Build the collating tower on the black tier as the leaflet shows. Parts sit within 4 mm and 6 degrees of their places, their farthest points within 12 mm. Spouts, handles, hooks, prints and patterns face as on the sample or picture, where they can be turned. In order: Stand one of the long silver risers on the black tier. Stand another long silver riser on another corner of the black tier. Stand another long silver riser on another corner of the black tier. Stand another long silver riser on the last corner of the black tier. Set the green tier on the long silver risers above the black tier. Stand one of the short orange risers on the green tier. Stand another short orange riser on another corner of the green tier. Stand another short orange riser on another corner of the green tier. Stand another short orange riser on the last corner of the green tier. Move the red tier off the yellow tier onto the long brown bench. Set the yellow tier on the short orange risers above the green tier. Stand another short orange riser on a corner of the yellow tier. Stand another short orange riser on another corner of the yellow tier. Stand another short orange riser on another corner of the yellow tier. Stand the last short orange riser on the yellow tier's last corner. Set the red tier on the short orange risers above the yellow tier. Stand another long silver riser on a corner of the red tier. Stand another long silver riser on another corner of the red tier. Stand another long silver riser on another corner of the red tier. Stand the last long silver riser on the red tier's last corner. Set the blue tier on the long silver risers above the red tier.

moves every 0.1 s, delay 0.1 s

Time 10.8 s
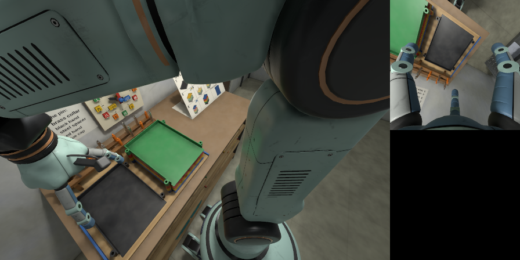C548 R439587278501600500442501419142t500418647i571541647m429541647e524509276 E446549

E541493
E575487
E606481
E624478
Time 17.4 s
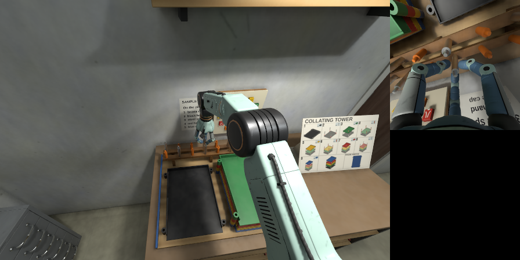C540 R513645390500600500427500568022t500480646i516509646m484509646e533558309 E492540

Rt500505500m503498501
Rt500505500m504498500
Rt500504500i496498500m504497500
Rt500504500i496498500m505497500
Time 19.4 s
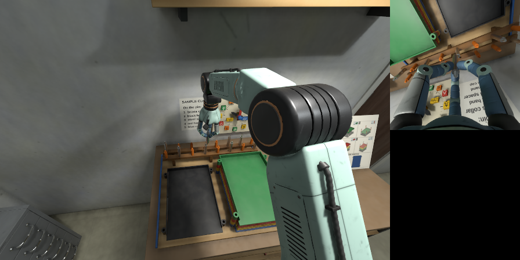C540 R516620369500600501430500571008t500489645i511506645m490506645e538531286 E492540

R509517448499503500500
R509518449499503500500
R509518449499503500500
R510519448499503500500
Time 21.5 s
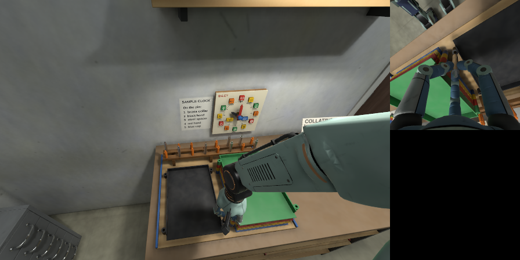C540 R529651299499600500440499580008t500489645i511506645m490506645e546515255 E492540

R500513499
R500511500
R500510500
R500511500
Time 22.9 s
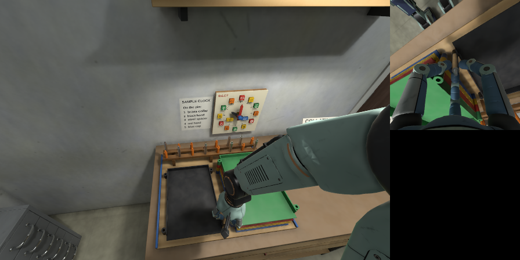C540 R529652299498600501440498580025t500480646i518511646m483511646e546515255 E492540

R499459507
R495470524
R492485541
R490493552499500499500
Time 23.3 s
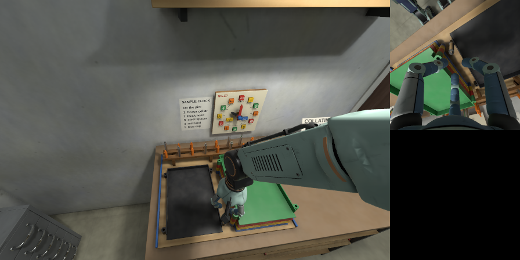C540 R527639309498600501440498580032t500476646i521512646m479512647e547514251 E492540

R490496552
R490496551
R491496550
R491496550
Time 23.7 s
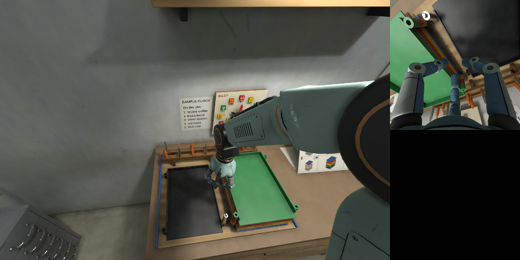C540 R523637331499600500440500580032t500476646i521512646m479512647e543520267 E492540

R490496551
R490496551
R490496551500500499500
R491496550
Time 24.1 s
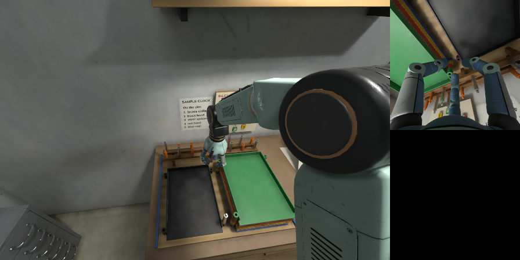C540 R519635353500600499440501580032t500476646i521512646m479512647e539528282 E492540

R491496550
R491496549
R491497545
R493502532
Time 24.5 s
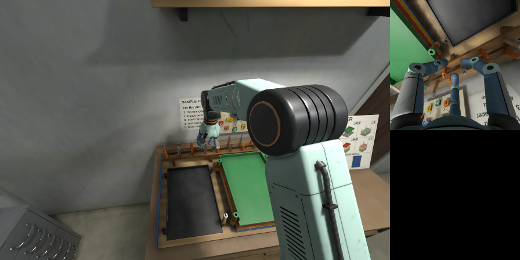C540 R515634374500600499440501580032t500476646i521512646m479512647e536540296 E492540

R496507520
R498505509
hold
hold
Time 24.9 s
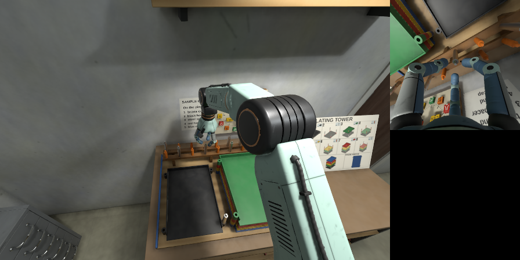C540 R514635379500600500440501580032t500476646i521512646m479512647e535545300 E492540

hold
hold
R500510500t500504500i496498500m504498500
R500519499500501500500
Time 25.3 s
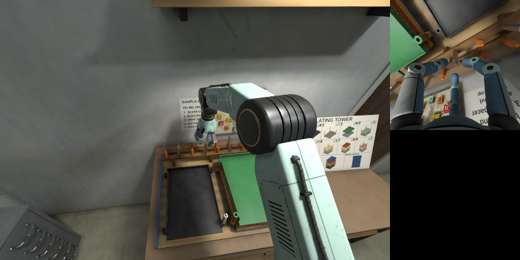C540 R514637379500600500440500580031t500477646i520512647m480512647e535545300 E492540

R500522499t500504500i496498500m504498500
R500519500t500504500i496497500m504497500
R500511500t500504500i496497500m504497500
R500503500t500504500i496497500m505497500
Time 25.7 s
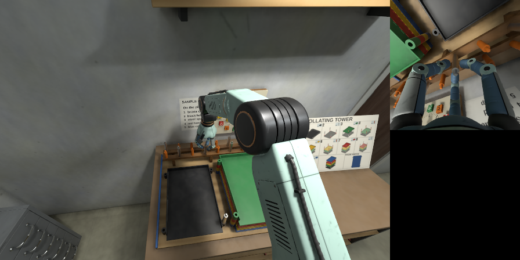C540 R514645379500600500441500581019t500482646i515509647m485508647e534548302 E492540

R500500500t500504500i495498500m505498500
Rt500504500i495498500m505498500
Rt500504501i499500500m501500500
R500498500t500501500i497499499m503499499
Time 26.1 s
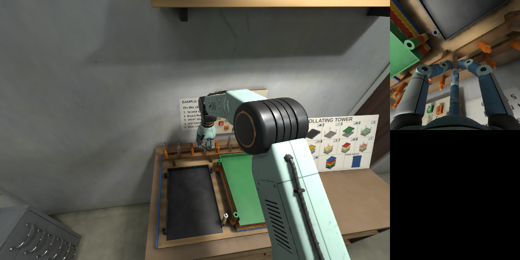C540 R514645379500600500441500580012t500486647i513507648m487507648e534548302 E492540

R500489500t500511493i483490489m517490489
R498480496t500522485i469482476m531482476
R490481480t500529479i463479465m537479465
R481489463
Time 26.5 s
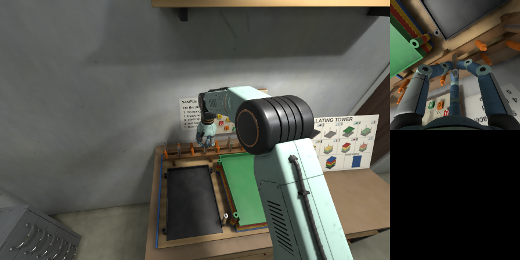C540 R512639375500600500441500580008t500488645i511505646m489506646e534543298 E492540

R476496454t500527481
R475500451i464481467
R475503451
R475504451
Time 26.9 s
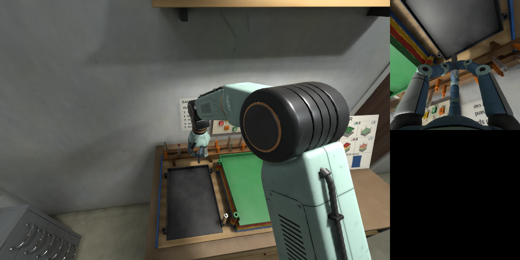C540 R502638355500600500441500580008t500489645i511505646m489506646e532533286 E492540

R475505450
R475505451
R475505451
R475505451
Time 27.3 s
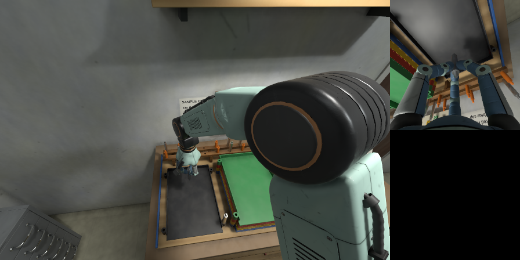C540 R491641333501600501441500580008t500489645i511505646m489506646e530526275 E492540

R475506451
R475506450
R476505452
R475505452
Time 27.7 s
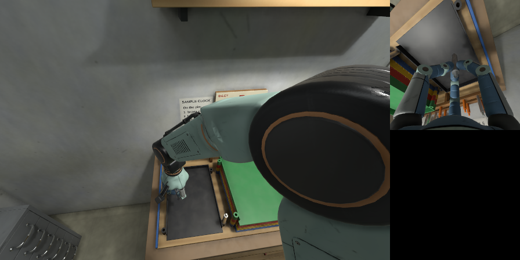C540 R480643312501600501441500580008t500489645i511505646m489506646e527523267 E492540

R475506451
R477506454499500501500
R483509466i463482467
R490510481
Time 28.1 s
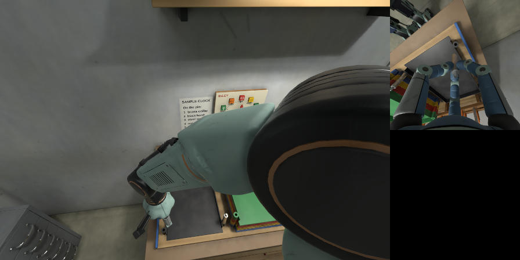C540 R471646294500600501441500580008t500489645i511506646m489506646e524522263 E492540

R496507492
R499503498
hold
hold
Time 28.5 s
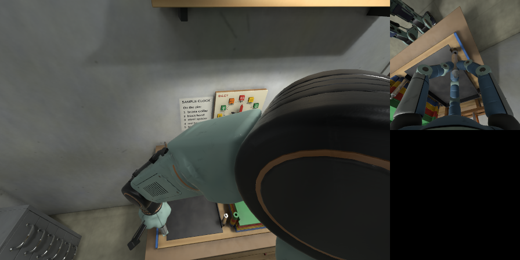C540 R470648291500600500441500580008t500489645i511506646m489506646e522523263 E492540

hold
R500505501502500501500
R501510501504500502500t500526482m537481465
R501512501504500502500
R501513500503500502500
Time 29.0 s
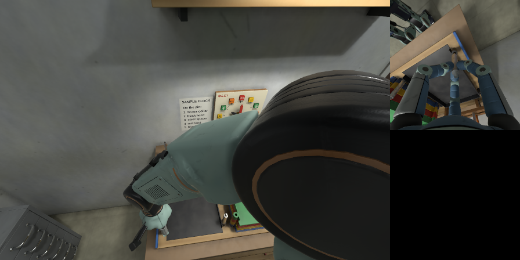C540 R470651292498600504441496580008t500489645i511506646m489506646e521523263 E492540

R500513500
R500511500
R500510500
R501511500
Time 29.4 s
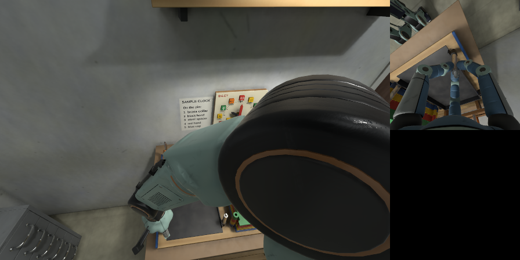C540 R470655292497600506441493580008t500489644i511506646m489506646e519525265 E492540

R501509500
Rt500526482i464480467m536479467
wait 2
R500505500t500514492i479489486m521488486
R500503500t500501500i499500500m501500500
R500502500t500498500i501501500m499501500
R500499500t500496500i503502500m497502500
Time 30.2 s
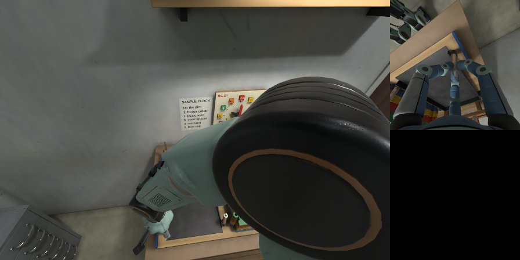C540 R470656292497600506441493580010t500488645i512506646m488507647e519525265 E492540

R500489500t500490500i508505499m492505499
R500476501t500488501i509506499m491505499
R500464508t500493501i506504500m494504500
R498460519m497501501
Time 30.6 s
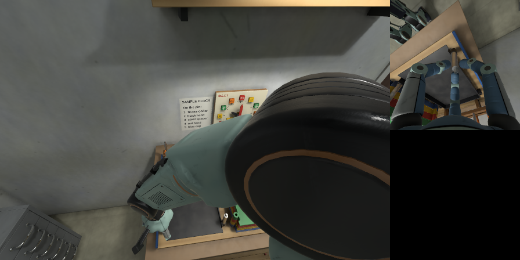C540 R470649292497600506441493580029t500478645i520511646m480511646e524521261 E492540

R496471535t500500501i500500501
R495486548t500499501
R494494554501500500500
R494496556
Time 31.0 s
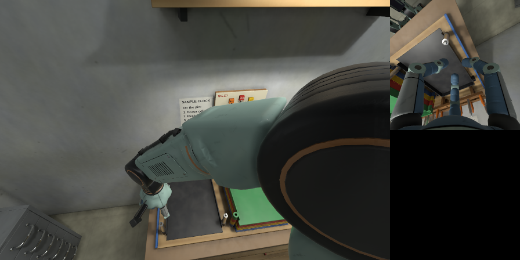C540 R468639309497600505441494580032t500476646i521512647m479512647e524523266 E492540

R495496555
R495496556
R494496555
R494496556
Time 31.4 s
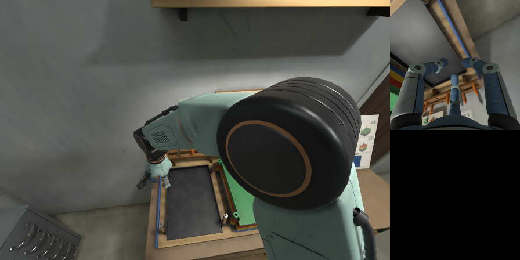C540 R466637333497600506441493580032t500476647i521512647m479512647e519531278 E492540

R494496554
R495497554502500501500
R495496556
R494496555
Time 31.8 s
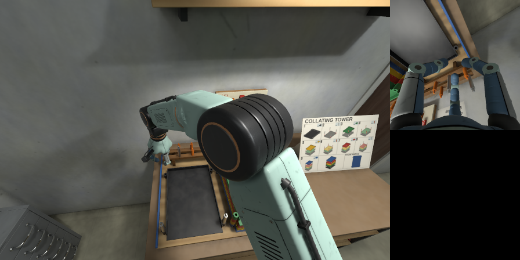C540 R463635357496600506441493580032t500476647i521512647m479512647e515544290 E492540

R493496554
R494497550
R496502537
R498507523
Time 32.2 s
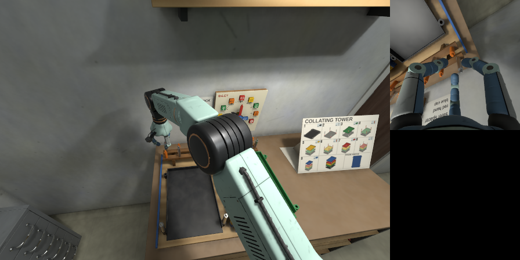C540 R461634379496600506441493580032t500476647i521512647m479512647e510564303 E492540

R499505510
R499502503
hold
hold
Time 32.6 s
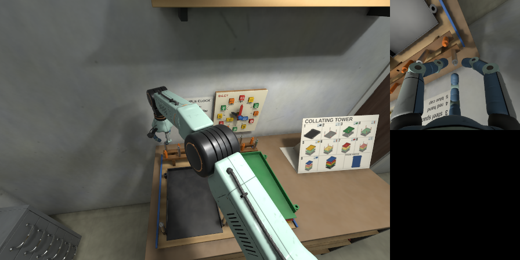C540 R461636383496600507441492580032t500476647i521512647m479512647e509568305 E492540

hold
hold
R500509501501499500500t500505500i496498500m505498500
R500518502
R500521502t500505500i495498500m505497500
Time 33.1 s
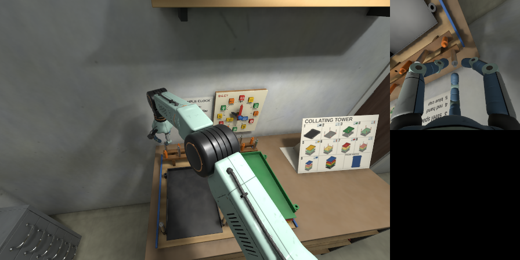C540 R461639383496600508440491580026t500480647i518510647m482511647e509568305 E492540

R500519501t500505500i495497500m505497500
R501512500t500505500i496497500m505497500
Rt500505500i495497500m505497500
Rt500505500i495497500m505497500
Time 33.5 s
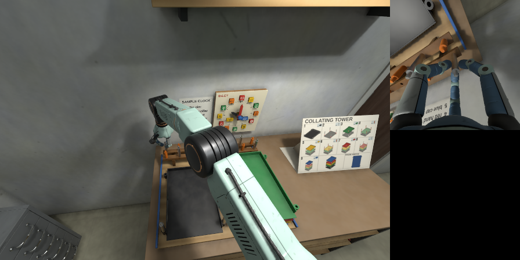C540 R461645384496600508440491580014t500485647i513508647m487507647e509570306 E492540

Rt500503500i497499500m505497500
Rt500506497i491495495m509495495
R500499500t500518489i477486483m523487483
R500490500t500528481i466480469m534481469
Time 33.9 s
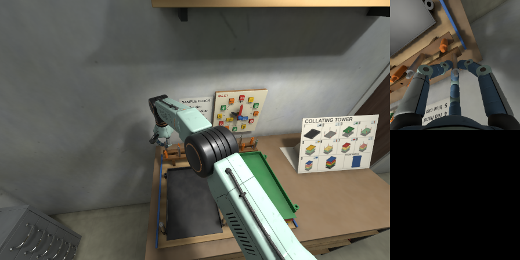C540 R461644384496600508440491580010t500487646i512507647m489506647e509569306 E492540

R500477499t500530478i464479465m536480465
R500462496t500529479i464479466m535480466
R500453491t500528480m535481467
R501453480
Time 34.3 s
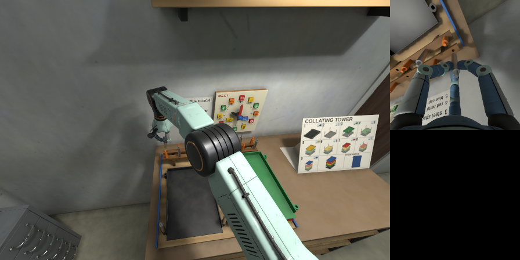C540 R461630382495600508440491580008t500489645i511507646m490505646e509564303 E492540

R501462468
R502482457
R503504452
R503525457
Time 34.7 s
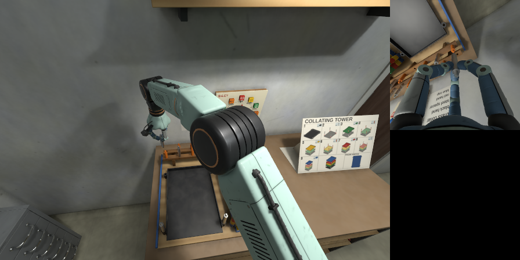C540 R461622365495600509440490579008t500489645i511507646m490505646e514544291 E492540

R502539466
R501547478
R501547488
R501540495
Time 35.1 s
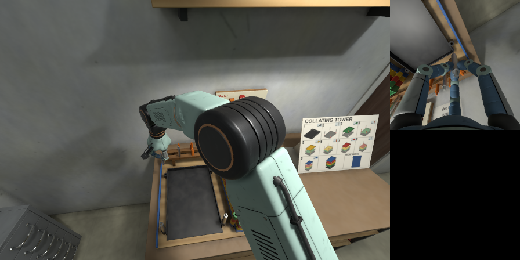C540 R462640354496600508440491580008t500489645i511507646m490505646e514541288 E492540

R500527498
R500514499
R500504500
hold
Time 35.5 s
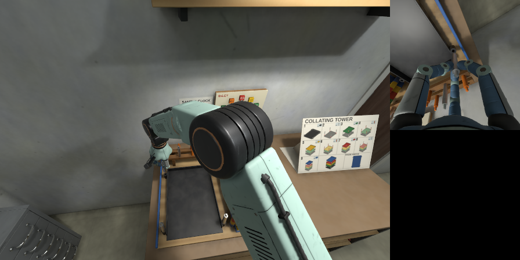C540 R462648354496600508440491580008t500489645i511507646m490505646e513544290 E492540

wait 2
R501508501499500501500
R501516502499500502500i465478466m535482468
R501518502
R500514501
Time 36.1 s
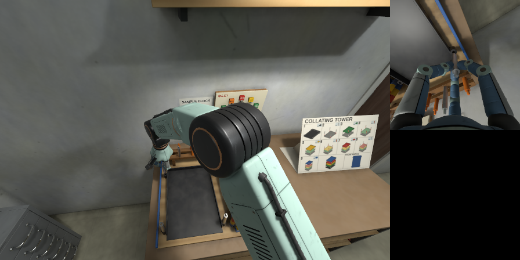C540 R462652354494600507440491580008t500489645i511507646m490505646e513546291 E492540

R500513500
R500513499
R500510499
hold
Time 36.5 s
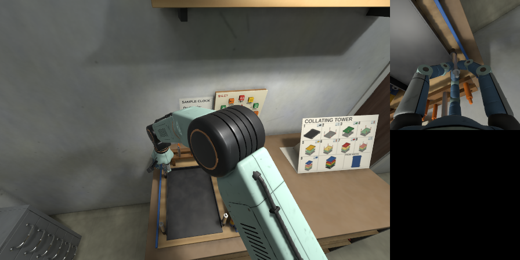C540 R462656354494600507440490580008t500489645i512507646m490506646e512548293 E492540

R500506500t500526482m535482468
hold
Rt500521487i471482476m529486477
R500504500t500507496i489493494m511494494
R500503500t500499500i501500500m499500500
R500502500t500497500i502501500m497501500
R500499500t500496500i504502500m496502500
R500488500t500489501i508505500m490506500
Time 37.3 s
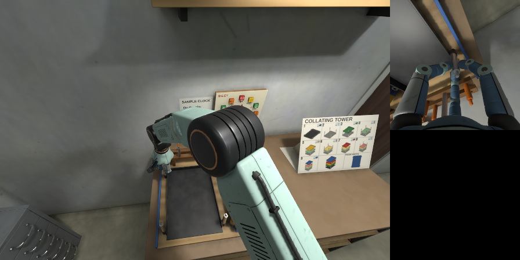C540 R463656354494600507440491580013t500486645i514508647m488507646e512547292 E492540

R501475500t500490501
R504463505t500494501i505503500m494504500
R509457512499500499500i501501500m498501500
R518461524497500498500
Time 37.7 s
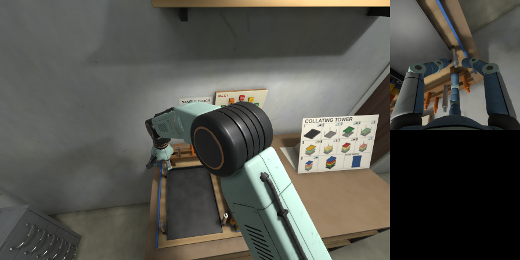C540 R464644356494600507440491580032t500476646i521512647m480512646e515543290 E492540

R527472534496500497500
R531480540496500496500
R529487538496500496500
R519501525
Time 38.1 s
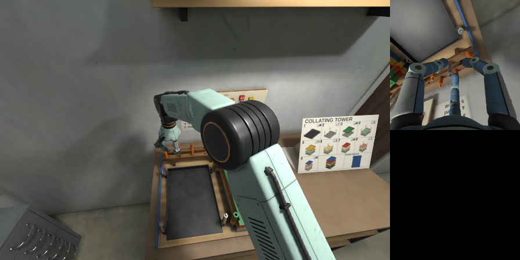C540 R475632370498600501440498580032t500477647i521512647m479512646e518550298 E492540

R510513513
R504512505
hold
hold
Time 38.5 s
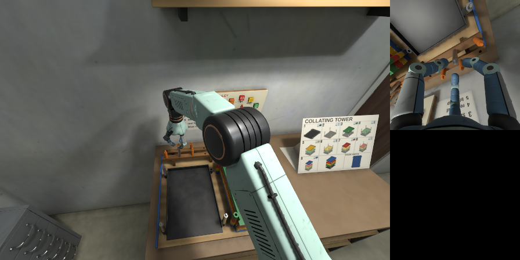C540 R479636375499600500440500580032t500477647i521512647m479512646e519553301 E492540

hold
hold
R500509499t500505500i496497500m503498500
R500518499
R500521499500500499500t500505500i496497500m504498500
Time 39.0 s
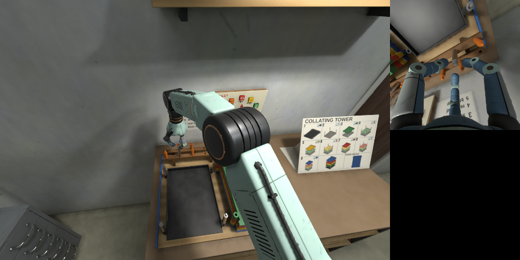C540 R479638375500600500440500580028t500479647i519511647m481511646e518554301 E492540

R500519499t500505500i495497500m504498500
R499512500t500505500m504498500
Rt500505500i495497500m504498500
R500500500t500505500i495497500m504498500
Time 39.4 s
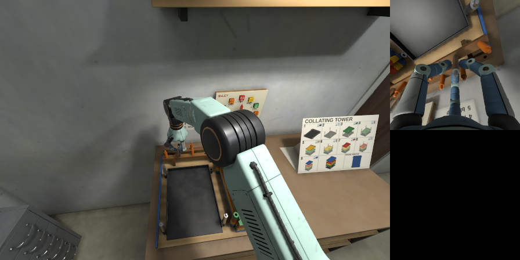C540 R479645375501600500440500580016t500485647i514508647m485509646e518555302 E492540

Rt500505500i495497500m504498500
Rt500501500i498499499m501499500
R500499500t500512493i483490489m515491490
R500490500t500523484i470483475m529483477
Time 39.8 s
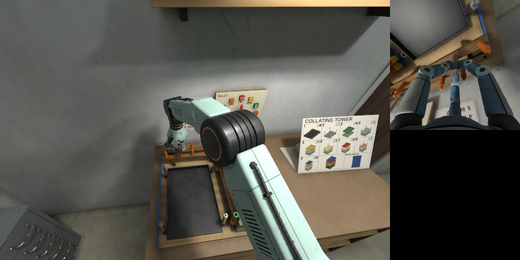C540 R479645375500600500440500580012t500488647i512507648m487508647e518555302 E492540

R503481499t500530478i464479465m536479467
R517482495t500528479m535480468
R534490490t500527480i465481467
R544499486t500526481
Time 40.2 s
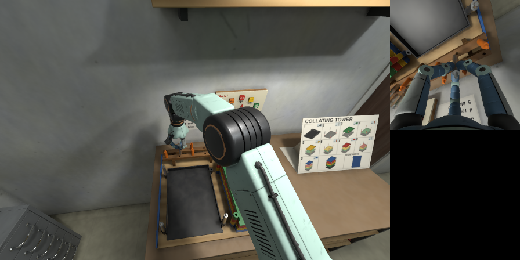C540 R484639373500600500440500580007t500491645i511505646m488508645e523548299 E492540

R548506484
R549510484
R549511485
R548511485
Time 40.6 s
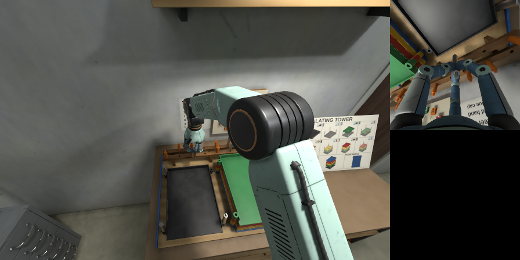C540 R505641367500600500440500580007t500491645i511505646m488508645e533539293 E492540

R544510486
R531511490
R517513494
R507509498i464482467m534479468
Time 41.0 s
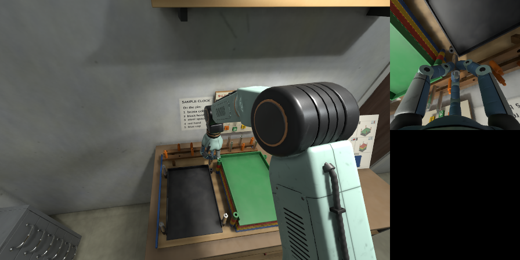C540 R520646361500600500440500580007t500491645i511505646m488508645e538536291 E492540

hold
hold
hold
hold
R500508498502500501500
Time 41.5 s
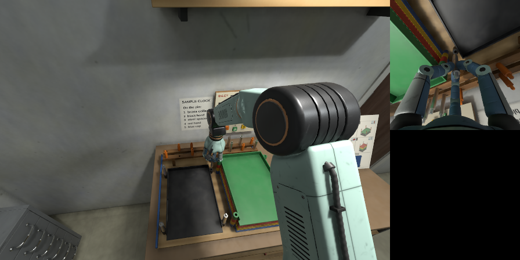C540 R522648361500600500440500580007t500491645i511505646m488508645e538536292 E492540

R500516497504500502500t500526482i463483467
R501518498
R500515499501500501500
R500514500
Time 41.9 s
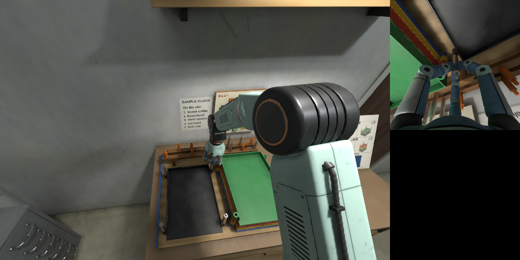C540 R522654360498600504440496580007t500491645i510506646m488508645e538537293 E492540

R500512500
R500510500
hold
R500506500
